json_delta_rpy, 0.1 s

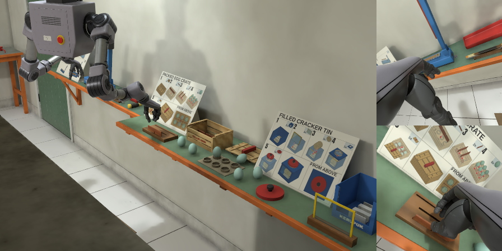R 214 -375 93, -1 0 -100, 91 -41 0, 17, tips 15 31 124, 22 63 125, 5 63 125, -11 40 66, -27 38 59. L 487 386 181, 0 0 -100, -100 0 0, 96, tips 15 12 123, 26 -105 124, 5 -106 125, -16 -106 122, -40 -102 103. Base. Camera -1719 -1582 956, 83 42 -37, 45 -89 0

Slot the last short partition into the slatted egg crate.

{"right": {"position": {"x": -0.2, "y": 0.0, "z": -14.2}, "grip": 0.19}}
